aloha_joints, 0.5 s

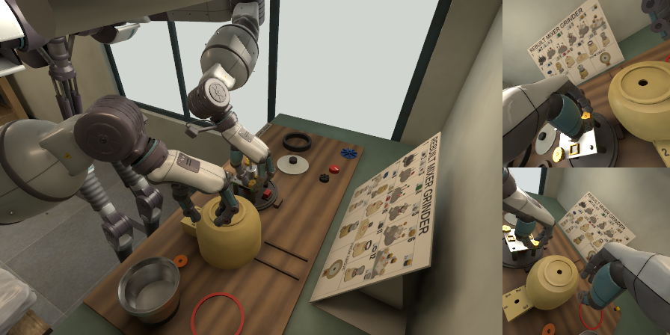R joints 66 46 -40 104 60 -75 10, 745 -216 196, 0 1 -100, 86 51 1, 27, tips 22 34 153, 33 82 155, 9 82 155. L joints 109 27 -110 105 47 -75 100, 721 2 111, 0 1 -100, -98 -18 -1, 12, tips 24 -44 152, 35 -75 154, 8 -77 153. Torso joints 518. Base. Camera 1026 -507 629, -40 67 -62, 87 50 -2
[1.897, 0.480, -1.912, 1.836, 0.820, -1.304, 1.743, 0.10, 0.024, -0.044, 0.152, 0.035, -0.075, 0.154, 0.008, -0.077, 0.153, 1.148, 0.809, -0.698, 1.821, 1.039, -1.305, 0.177, 0.23, 0.022, 0.034, 0.153, 0.033, 0.082, 0.155, 0.009, 0.082, 0.155, 0.518, 0.000, 0.000, 0.000]

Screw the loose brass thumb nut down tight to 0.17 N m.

[1.937, 0.579, -1.967, 1.841, 0.872, -0.890, 1.238, 0.00, 0.024, -0.070, 0.141, 0.031, -0.060, 0.149, 0.008, -0.067, 0.148, 1.146, 0.809, -0.699, 1.820, 1.038, -1.304, 0.176, 0.23, 0.022, 0.034, 0.153, 0.033, 0.081, 0.154, 0.009, 0.082, 0.155, 0.518, 0.000, 0.000, 0.000]
